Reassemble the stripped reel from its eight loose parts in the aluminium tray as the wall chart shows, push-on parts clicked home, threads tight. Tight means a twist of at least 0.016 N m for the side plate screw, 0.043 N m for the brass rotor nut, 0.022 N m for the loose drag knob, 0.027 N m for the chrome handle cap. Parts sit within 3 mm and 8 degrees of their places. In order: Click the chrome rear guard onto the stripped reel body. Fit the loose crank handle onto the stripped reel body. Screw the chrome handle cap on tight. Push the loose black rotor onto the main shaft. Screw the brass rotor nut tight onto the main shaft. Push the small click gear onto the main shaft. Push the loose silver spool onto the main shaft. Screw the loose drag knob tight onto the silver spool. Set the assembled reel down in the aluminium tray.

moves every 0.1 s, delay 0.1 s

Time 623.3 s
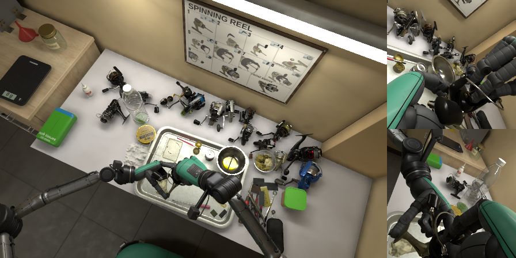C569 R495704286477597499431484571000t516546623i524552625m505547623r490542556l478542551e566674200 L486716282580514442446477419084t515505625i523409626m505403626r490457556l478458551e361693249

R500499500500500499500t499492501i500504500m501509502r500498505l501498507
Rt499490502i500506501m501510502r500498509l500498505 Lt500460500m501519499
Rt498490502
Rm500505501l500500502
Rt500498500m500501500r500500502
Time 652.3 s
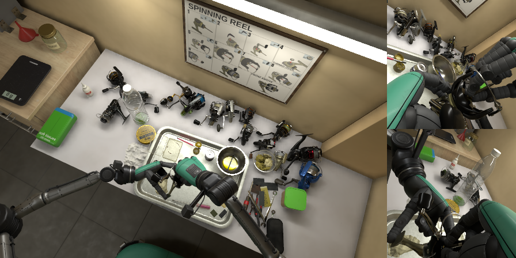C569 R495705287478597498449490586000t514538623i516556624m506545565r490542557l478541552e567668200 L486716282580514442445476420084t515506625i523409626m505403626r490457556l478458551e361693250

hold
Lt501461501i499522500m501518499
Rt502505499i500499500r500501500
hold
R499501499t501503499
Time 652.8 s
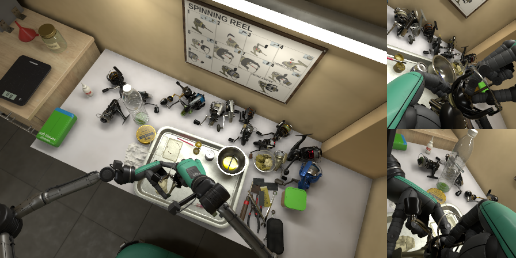C569 R495705287477597499463493593000t514538623i516556624m506545565r490542557l478541552e567667200 L486716282580514442446476419084t514505625i523409626m505403626r490457556l478458551e361693250

R499499499t500500499i500500499r500499500
R500498500499500500500t500500499
R500497500t500501500
R500496500502490500500
R501495500506473501500t501498501i499506502m500499510r500499509l501498507
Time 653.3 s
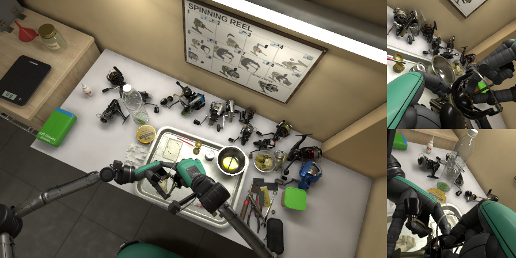C569 R495704287478597498462493592000t514537623i516556623m506545565r490541557l478541552e567667200 L486715282580514442445477419084t514505625i523409626m505403626r490457556l478458551e361693250

R501496500509460501500t502502499i500502501m500499508r500499507l501498506
R501498500510454501500t501496501i499503502m500499507r500500503l500499506
R500499500511452501500m500500502r500500502l500500502
R500499500511451502500r500500502e475511526
R500499500511451502500t500499500m500500501
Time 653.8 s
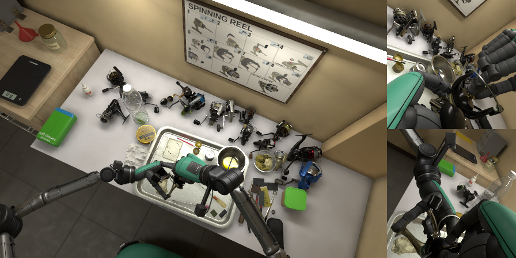C569 R495703287478597498412481543003t515533624i515560626m506543574r490540564l479539559e560676207 L486716282580514442445477420084t514505625i523409626m505403626r490457556l478458551e361693250

R500499500511451501500
R499500500511451500500
R499500500511451500500
R499499499508461500500
R499499499504479499500
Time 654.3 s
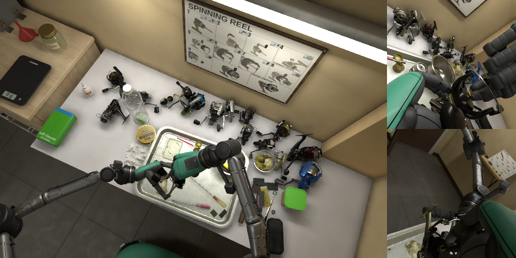C569 R495703287476597498411477460003t515533624i515560626m506543574r490540566l479539559e539673223 L486716282580514442445477420084t514505625i523409626m505403626r490457556l478458551e361693250

hold
hold
hold
R499505499501499499500
R498510499501498500500t500503500i500497500e501501499
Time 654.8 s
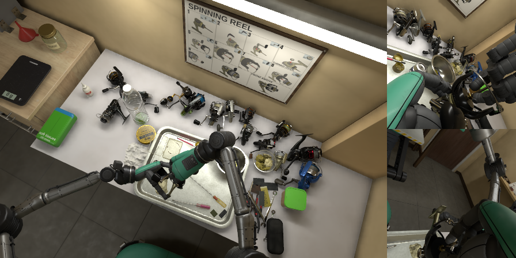C569 R495703287477597498416479450003t515533624i515560626m506543574r490540566l479539559e537673224 L486716282580514442445477420084t514505625i523409626m505403626r490457556l478458551e362693250

R499509499t500503499i500496499
Rt500507498i501492498m500500497r500500497l500500498
Rt500507498i501492497
R499501500500503499500m500500497r500500497l501500497
R500502500496519499500t501504499m500500497r500500497 Lt505462501i499522499
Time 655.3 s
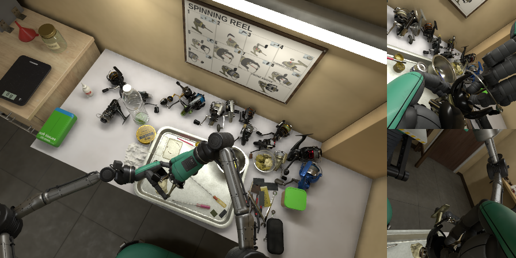C569 R494705286477597498417479448000t515538623i516556625m507543571r490540563l478539558e538673223 L486716282580514442445477420084t512505625i523409626m505403626r490457556l478458551e362693250

R500502500492537499500i501496499m500500497l501501498
R501502499489548499500m500500497r500500497l500500498e548514468
R501501499489551500500m500500497l500500498
R500501499489551500500
R500502499489551500500t501505498i500498499m500501498r500501498l500501498e535495467
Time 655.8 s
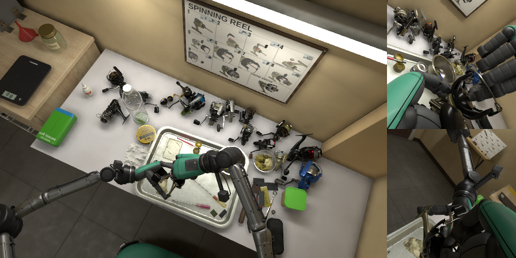C569 R495705287478598498403478514000t515537623i517554624m507543567r490540560l479540554e557677210 L486716282580514442445476420084t514505625i522409626m505403626r490457556l478458551e361693250

R499502499489550500500
R499502499490549500500
R499501499490549499500i500499500m500501499r500501499l500501499
R499501499491546499500
R499501499494530500500t504506499i499500501r499502499e502482498
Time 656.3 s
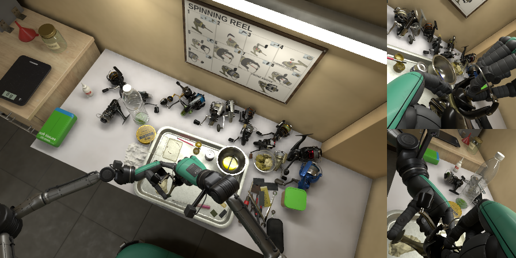C569 R495705287478597498448490585000t513537623i517553624m507545565r490541558l478541552e567668200 L486716282580514442445476420084t515505625i522409626m505404626r490457556l478458551e361693250

R498501500498513500500t503505499r500501500
R500498500t501502500i500500499r500500501
R500495499500497500500t500500499r500499500
R501494499503482500500i500500499r500499500
R500495499508465501500 Lt501461500
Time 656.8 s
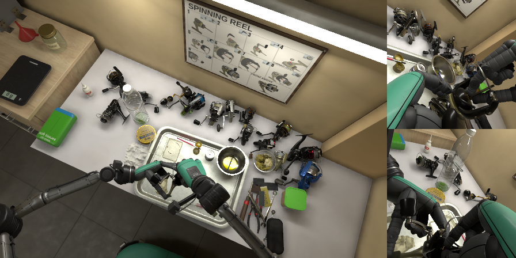C569 R495704287477597498461493592000t513536623i517553623m507545565r490542558l478542552e567667200 L486715282580514442445477420084t515506625i522409626m506404626r490457556l478458551e361693250

R501497501511453501500
R500499501512449501500t500501500
R500499500512446501500
R499499500512442501500
R499499500513439501500
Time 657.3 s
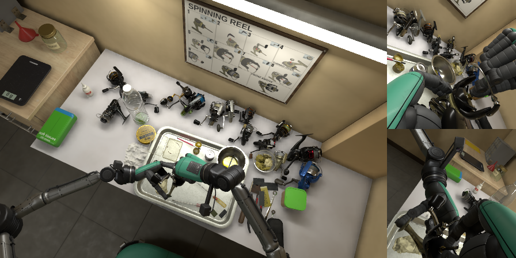C569 R496703287478598498407480531000t513536623i517553623m507545565r490541558l478542552e557677210 L486716282580514442445477419084t514505625i522409626m506404626r490457556l478458551e361693250

R499499500513437501500
R499501499512444501500i500502501m500500502r500500502l500499501
R498505498507466500500t500499501
R498508498502487499500t502500501i499504502m500499509r500499508l501498507e485494507
Rt502501500i499501500r500499506
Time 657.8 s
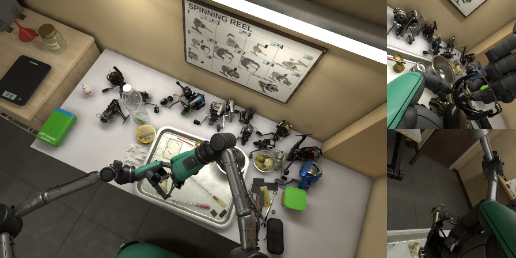C569 R494705287476597498417479449000t513536623i517555624m507545566r490541559l478541553e538673223 L486716282580514442445477420084t513505625i522409626m506404626r490457556l478458551e361693250

Rt502505499i500497499m500499503r500500502l501500502
R499502500500500499500m500500497r500500497l500500498 Lt505461500i500522499
R499502500499506499500t501504499i501495499
R500502500495523499500m500500497r500500497l500500498
R501501499491540499500t500504499m500500497r500500497l501501498
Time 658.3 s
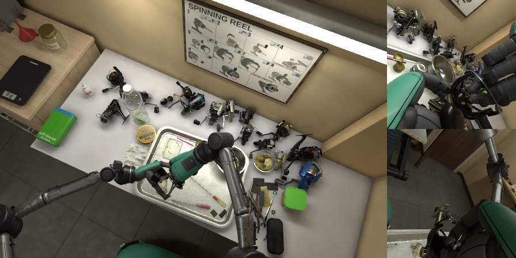C569 R494706287477597498414479453000t515538623i516555624m507543569r490540561l479539556e541674222 L486716282580514442445477420084t512505625i522409626m506404626r490457556l478458551e361693249

R502501499489549499500m500500497l501501498e548513467 Lt506461500m499518498
R501501499489551499500m500501498r500501498l500501498
R499502499489551499500t501504499m500501498
R499502499489550500500l500501499e533495468
R499501499489550500500r499501499
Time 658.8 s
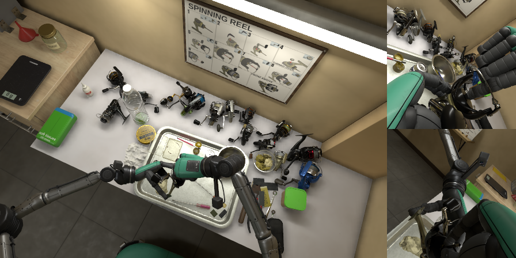C569 R495705287478598498408480535000t514538624i517554624m507544565r490541558l479541553e561677206 L486716282580514442445477420083t515505625i522409626m504405626r490457556l478458551e361693250

R499501498489549500500
R499501498490549500500 Lt503460501m501516499
R499501499491543500500e507477492
R498501499495527500500t505505498i499500500
R498500499t503503499
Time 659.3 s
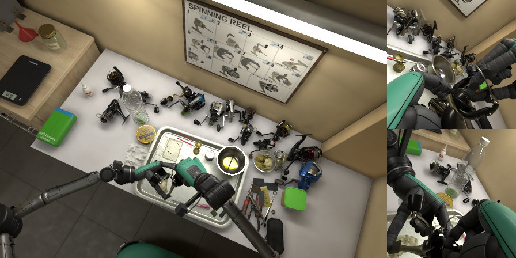C569 R495705287477597498461493592000t513538623i517553624m507544564r490542558l478541553e567667199 L486716282580514442445477420084t515506625i522409626m504405626r490457556l478458551e361692249

R500497499t501501500i501500500
R501494500501495500500t500499500i501500500 Lt502460501
R501494500505478500500t500499500i500501500
R500496500508462500500t500499500
R500497500511453501500
